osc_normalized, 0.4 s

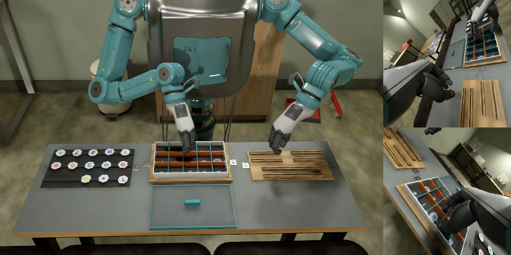R 439 -62 45, 2 1 -100, 96 27 2, 33, tips 15 23 124, 23 71 125, 7 70 125. L 529 203 118, 0 0 -100, -64 77 0, 12, tips 13 -33 124, 21 -61 125, 4 -61 125. Base. Camera 1209 -75 784, -75 3 -66, 3 100 1

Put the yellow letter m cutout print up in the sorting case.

[0.156, -0.424, 0.030, 0.001, 0.001, -0.203, 0.32, 0.000, 0.000, 0.000, 0.000, 0.000, 0.000, 0.000, 0.000, 0.000, 0.000, 0.000, 0.000, 0.000, 0.000, 0.000, 0.73, 0.000, 0.000, 0.000, 0.000, 0.000, 0.000, 0.000, 0.000, 0.000, 0.000, 0.000, 0.000]
